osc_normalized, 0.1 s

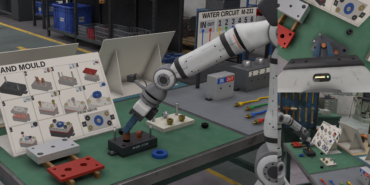R 463 239 80, 48 28 -83, 50 -86 0, 19. Base. Camera -574 1113 624, 71 -63 -30, -66 -75 1

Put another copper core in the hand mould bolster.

[0.000, 0.000, -0.019, 0.000, 0.000, 0.000, 1.00, 0.000, 0.000, 0.000]
